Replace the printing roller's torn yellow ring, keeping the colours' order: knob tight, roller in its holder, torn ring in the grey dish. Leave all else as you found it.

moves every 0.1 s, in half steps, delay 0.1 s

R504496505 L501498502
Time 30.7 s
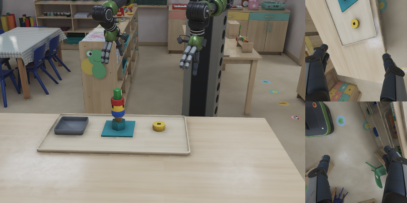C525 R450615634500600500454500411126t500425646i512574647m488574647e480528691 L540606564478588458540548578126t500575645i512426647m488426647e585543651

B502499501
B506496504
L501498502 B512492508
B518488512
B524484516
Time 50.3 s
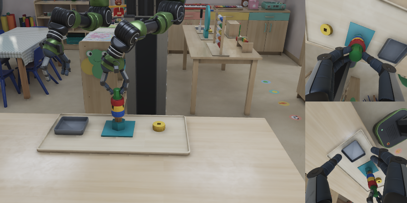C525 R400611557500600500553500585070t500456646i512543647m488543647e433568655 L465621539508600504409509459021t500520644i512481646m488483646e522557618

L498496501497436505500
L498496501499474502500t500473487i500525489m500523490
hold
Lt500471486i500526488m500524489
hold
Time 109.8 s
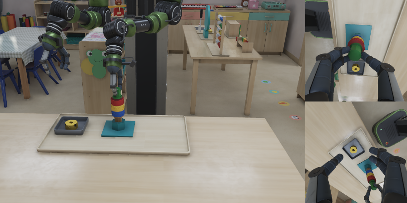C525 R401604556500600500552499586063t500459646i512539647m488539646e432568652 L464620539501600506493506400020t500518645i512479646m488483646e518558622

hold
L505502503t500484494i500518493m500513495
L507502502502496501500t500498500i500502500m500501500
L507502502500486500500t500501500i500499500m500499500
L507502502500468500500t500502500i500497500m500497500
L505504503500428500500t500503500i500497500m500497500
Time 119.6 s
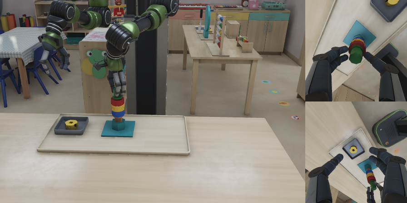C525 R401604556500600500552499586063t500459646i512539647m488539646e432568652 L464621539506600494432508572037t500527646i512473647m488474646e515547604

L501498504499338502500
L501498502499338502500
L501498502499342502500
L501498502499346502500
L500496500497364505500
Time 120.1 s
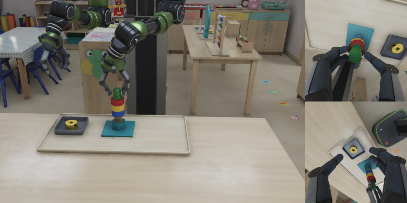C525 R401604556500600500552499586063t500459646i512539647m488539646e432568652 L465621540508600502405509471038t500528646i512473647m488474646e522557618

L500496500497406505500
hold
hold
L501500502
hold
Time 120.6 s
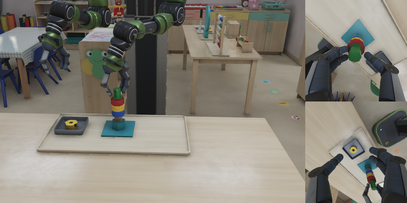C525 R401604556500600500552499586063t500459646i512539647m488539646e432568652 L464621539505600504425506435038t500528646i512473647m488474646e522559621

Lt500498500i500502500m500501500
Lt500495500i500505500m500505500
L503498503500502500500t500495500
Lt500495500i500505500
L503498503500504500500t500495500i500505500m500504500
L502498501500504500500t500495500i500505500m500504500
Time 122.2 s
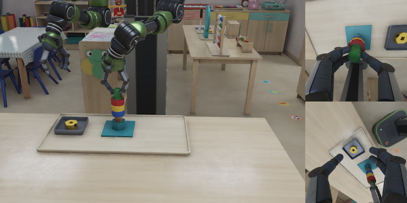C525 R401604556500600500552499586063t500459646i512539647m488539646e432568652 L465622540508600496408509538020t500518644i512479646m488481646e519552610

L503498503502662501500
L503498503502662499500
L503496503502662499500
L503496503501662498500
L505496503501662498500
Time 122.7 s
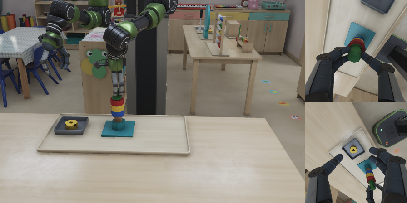C525 R401604556500600500552499586063t500459646i512539647m488539646e432568652 L465622540500600491494509599020t500518644i512479646m488481646e509540598

L505498503501662498500
L505498503501662496500
L502498501499662496500
L502498501499662496500
L504498501499662496500t500471485m500526488
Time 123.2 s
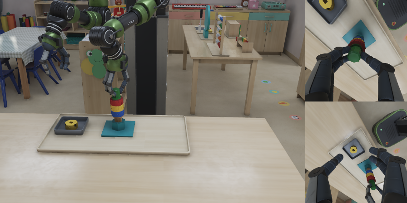C525 R401604556500600500552499586063t500459646i512539647m488539646e433568652 L465622540493600496587508549020t500517644i512479646m488481646e503537599

L504498501499664496500
L504498499497664497500
L504498499498664499500
L502498499498662499500
L502498499498662499500
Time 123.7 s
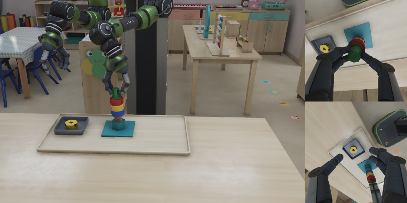C525 R401604556500600500552499586063t500459646i512539647m488539646e432568652 L465622540494600505582508443020t500518644i512479646m488481646e509550612

L502498499496662499500
L502498499496662501500
L502496499496630501500
L501496498494582502500
hold
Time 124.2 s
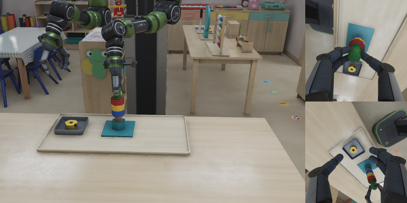C525 R401604556500600500552499586063t500459646i512539647m488539646e432568652 L465622540501600507498507400020t500518644i512479646m488481646e518557621

hold
hold
hold
Lt500479491i500520493m500519493
L501496502500496500500t500494498i500506498m500506498
L502496501500486500500t500501500i500499500m500499500
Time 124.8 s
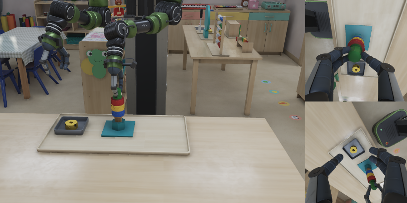C525 R401604556500600500552499586063t500459646i512539647m488539646e432568652 L465622539501600506493506400021t500519645i512479646m488481646e518558622

L502498501500468500500t500502500i500498500m500498500
L503498503501428502500t500502500i500497500m500497500
L504498505501388502500t500504500i500496500m500496500
L504498505500358500500t500506500i500495500m500494500
L503498503498344499500t500507500i500497500m500496500
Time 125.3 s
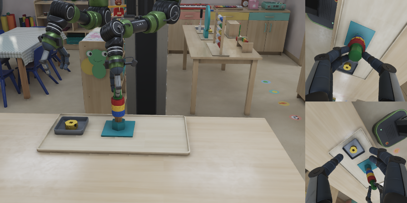C525 R401604556500600500552499586063t500459646i512539647m488539646e432568652 L465622540496600507544508411032t500524645i512474647m488476647e514555618

L502498501498340499500t500504500
L504498501498340499500m500499500
L504498501500340500500
L505496503500340500500
L505496505500338500500
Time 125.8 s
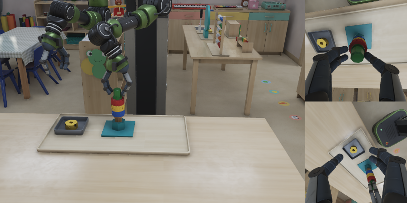C525 R401604556500600500552499586063t500459646i512539647m488539646e432568652 L465622540492600499600508500038t500528645i512473647m488473647e504543606

L504496505502338499500
L504496505502338499500
L503496503502340499500
L504496505502340499500
L503498503501340502500
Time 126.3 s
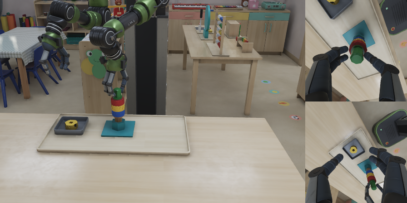C525 R401604556500600500552499586063t500459646i512539647m488539646e432568652 L464622540497600492544508590038t500528645i512473647m488473647e504535596

L503498503501338502500
L501498504501338502500
L501496504501338502500
L499498504501340504500
L501498504501340504500
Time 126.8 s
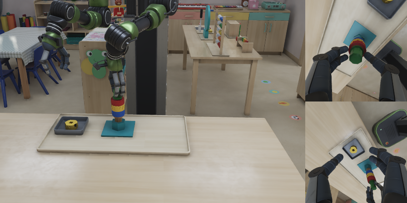C525 R401604556500600500552499586063t500459646i512539647m488539646e432568652 L464622539506600493438509578038t500528645i512473647m488473647e515546603

L501498504501340504500
L501498504499338502500
L502498501499340502500
L501498502499344502500
L500496500499352502500
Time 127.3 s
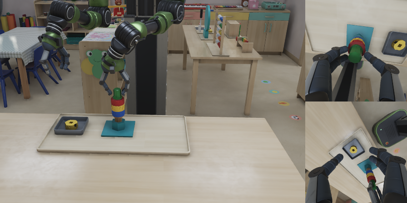C525 R401604556500600500552499586063t500459646i512539647m488539646e432568652 L465622540508600502403508479038t500528645i512473647m488473647e522557617

L498496501497388503500
L498498501497434503500
hold
hold
hold
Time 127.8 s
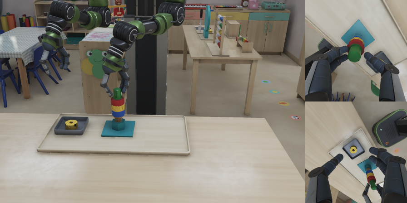C525 R401604556500600500552499586063t500459646i512539647m488539646e432568652 L464622539505600504424507435038t500528645i512473647m488473647e522559621

hold
Lt500496500i500505500m500505500
L501498504500502500500
L503498503500504500500i500505500m500505500
L502498501t500496501i500505500m500505500
L502498501500504500500t500496501i500505500m500505500
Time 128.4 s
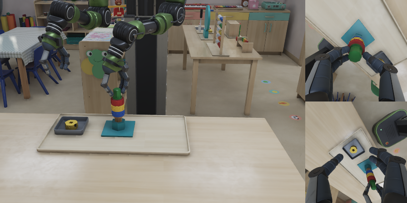C525 R401604556500600500552499586063t500459646i512539647m488539646e432568652 L464621539506600504423507436028t500524645i512478647m488479647e522559621

L501498502500506500500t500496500i500505500m500505500
L501498502500512500500t500500499i500501500m500505500
L501500502500528500500t500487495i500510497m500509497
L503500503500564500500t500475489i500519492m500517493
L503500503502604499500t500473488i500521492m500518492
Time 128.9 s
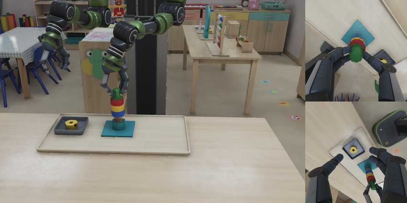C525 R401604556500600500552499586063t500459646i512539647m488539646e432568652 L464622540507600503415507448022t500521645i512481647m488482647e522558620

L501498504500636500500t500477490i500518493m500517493
L499498502500654500500t500476490i500520492m500519492
L501498504501660502500t500474488i500523491m500521491
L501498504502662501500t500471485i500525489m500524489
L501498504502662501500t500470484i500526488m500525488
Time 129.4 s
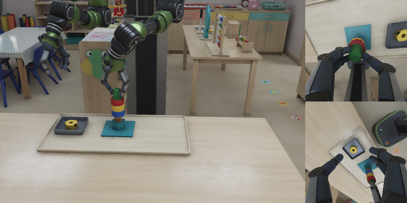C525 R401604556500600500552499586063t500459646i512539647m488539646e432568652 L465622540507600496411508544020t500519644i512481647m488482646e519552609

L501498504502662499500
L503496503502662499500t500470485
L503496503501662498500
L503496503501662498500
L503496503501662498500
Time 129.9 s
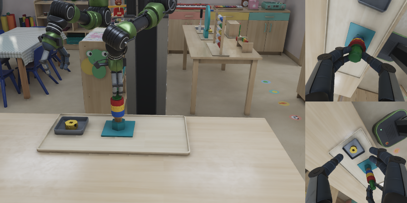C525 R401604556500600500552499586063t500459646i512539647m488539646e432568652 L465622540499600491501509600020t500519644i512481646m488483646e509539598

L503496503501662498500
L504496501501662496500
L504498501499662496500
L504498501499662496500
L504498501499662496500
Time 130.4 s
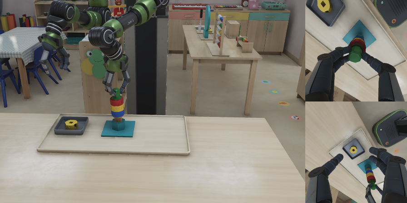C525 R401604556500600500552499586063t500459646i512539647m488539646e433568652 L465622540492600497590508543020t500519644i512481646m488482646e503537600

L504498499497662497500
L504498499497662497500
L504498499496664499500
L502498499496664499500
L502498499496664499500
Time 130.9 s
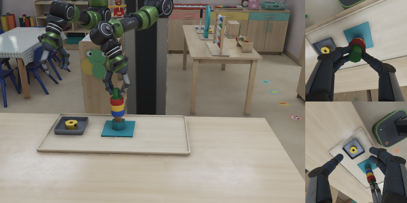C525 R401604556500600500552499586063t500459646i512539647m488539646e432568652 L465622540494600506578508438020t500519644i512481646m488482646e509550613

L502498499496662499500
L501496498496656499500
L501496498496616501500
L501496498494568502500t500471486i500527488
L501496498
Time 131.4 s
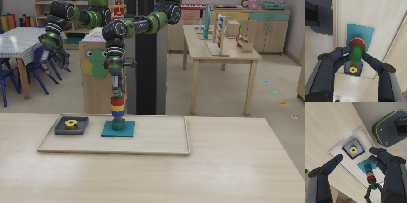C525 R401604556500600500552499586063t500459646i512539647m488539646e432568652 L465622540501600507496507400020t500519644i512481646m488483646e518557621

hold
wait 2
Lt500483493i500515494m500515494
L501496502500496500500t500498500i500502500m500502500
L501496502500486500500t500501500i500499500m500499500
L502498501500468500500t500502500i500498500m500498500
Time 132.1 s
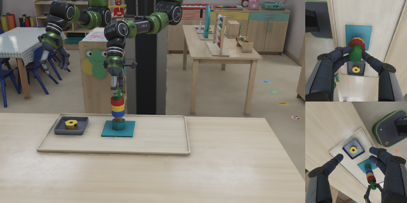C525 R401604556500600500552499586063t500459646i512539647m488539646e432568652 L465622539501600507494507400023t500521645i512480647m488482647e518558621

L503498503500428500500t500503499i500497499m500497499
L505500503500388500500t500505500i500494500m500493500
L503498503498358501500t500506501i500493500m500493500
L505498503498344501500t500504501i500496500
L502498501498340501500
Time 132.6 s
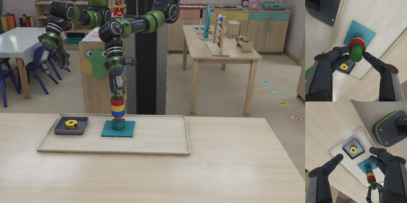C525 R401604556500600500552499586063t500459646i512539647m488539646e432568652 L465622540496600506553507416036t500527645i512474647m488475647e512553616

L504498501498338501500
L503496503499340498500
L505496505499340498500
L505496505502340499500
L505496505502338499500
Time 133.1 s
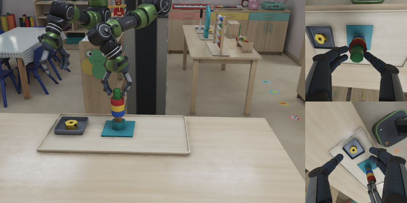C525 R401604556500600500552499586063t500459646i512539647m488539646e432568652 L464622540492600498599508511038t500528645i512473646m488473647e503540603

L503496503502338499500
L504496505502338499500
L503496503500340500500
L504496505501340502500
L501496504501340502500
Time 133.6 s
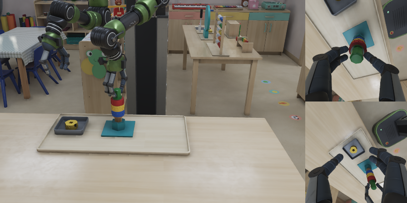C525 R401604556500600500552499586063t500459646i512539647m488539646e433568652 L464622540498600492533508594038t500528645i512473646m488473647e506536596

L502498506501338502500
L501498504501338502500
L501498504501338504500
L501498502501340504500
L501498504501340504500
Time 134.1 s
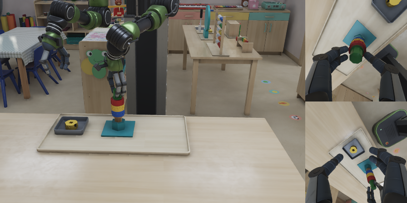C525 R401604556500600500552499586063t500459646i512539647m488539646e432568652 L464622539506600494430509570038t500528645i512473646m488473647e517549606

L501498502501340502500
L501498502499340502500
L501498502499344502500
L501498502497350503500
L500498500497388503500
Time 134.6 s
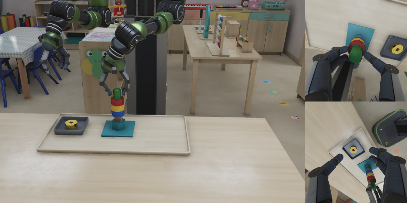C525 R401604556500600500552499586063t500459646i512539647m488539646e432568652 L465622540508600503405509469038t500528645i512473646m488473647e522558619

L498498501497434503500
hold
hold
hold
hold
